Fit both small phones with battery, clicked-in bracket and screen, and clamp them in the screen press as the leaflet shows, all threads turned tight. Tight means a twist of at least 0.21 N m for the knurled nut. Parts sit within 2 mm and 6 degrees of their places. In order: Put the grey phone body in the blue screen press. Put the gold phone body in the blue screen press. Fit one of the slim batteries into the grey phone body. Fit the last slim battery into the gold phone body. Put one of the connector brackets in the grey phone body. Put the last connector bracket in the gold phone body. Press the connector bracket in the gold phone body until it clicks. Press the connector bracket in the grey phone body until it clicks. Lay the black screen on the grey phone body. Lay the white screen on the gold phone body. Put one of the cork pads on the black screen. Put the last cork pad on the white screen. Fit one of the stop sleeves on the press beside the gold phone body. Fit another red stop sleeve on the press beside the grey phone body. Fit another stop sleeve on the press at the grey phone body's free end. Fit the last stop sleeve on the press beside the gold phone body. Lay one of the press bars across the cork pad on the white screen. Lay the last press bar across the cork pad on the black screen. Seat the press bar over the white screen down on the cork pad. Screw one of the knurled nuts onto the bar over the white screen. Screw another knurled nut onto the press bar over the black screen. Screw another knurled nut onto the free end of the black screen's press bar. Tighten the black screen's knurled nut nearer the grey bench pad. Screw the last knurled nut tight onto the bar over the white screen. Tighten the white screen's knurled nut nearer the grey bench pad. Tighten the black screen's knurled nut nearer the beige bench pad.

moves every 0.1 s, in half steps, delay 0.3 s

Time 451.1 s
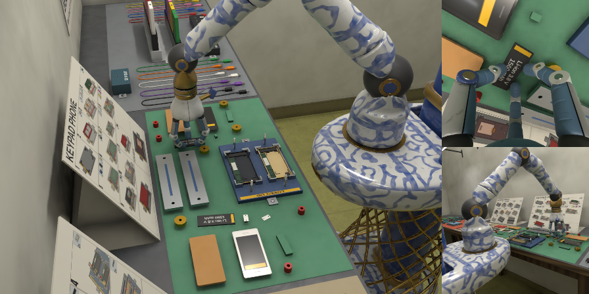C538 R474685497500600500522500402028t500477648i518512648m482512647e537571496

Rt500506498
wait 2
R500500500
R500498500
R500496500
R500490500
R503476498500504500500t500502500i499499500m501499500
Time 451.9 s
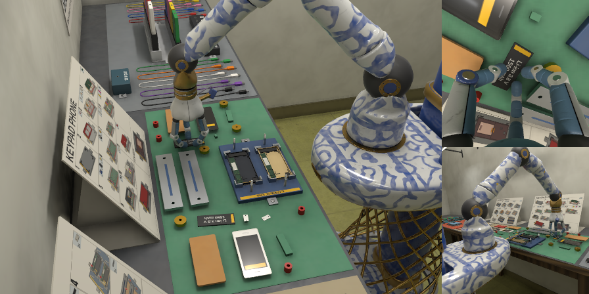C538 R474685497500600500522500402023t500477647i514511646m485511645e537571496

R508462495500510500500t500499501i502501502m498500502
R522454483500528500500t500502501i501501502m500499502
R540450469500548500500t500501500i499500500m500499500
R556462454500568500500t500503499i496498498m504498498
R547482462500558500500t500499500i501500500m501500500
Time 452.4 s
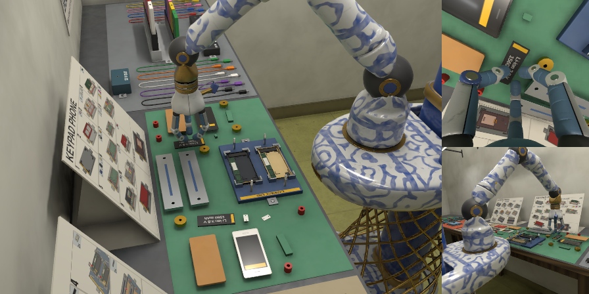C538 R477677496500600500511500401018t500482646i514508646m485509646e542566494

R520494482500526500500t500503499i497498499m503498499
Rm503498499
hold
Rt500495502i506504502m495503502
R490498507500490500500t500489501i512507502m489507502
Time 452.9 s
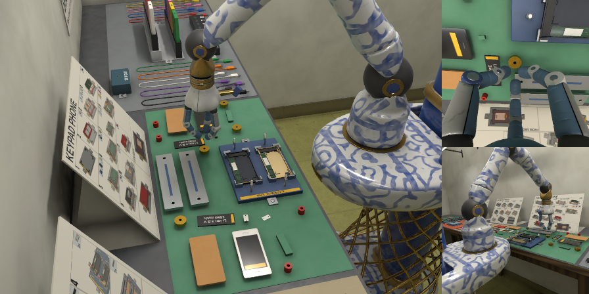C538 R486672488499600500474500403011t500485645i510506645m488507645e550559488

R478496514500476500500t500484501i516509502m485509502
R465500520500462500500t500487501i513508501m487508501
R459508525500452500500t500492500
R460522526500454500500m496502500
R467532522500462500500i502501500
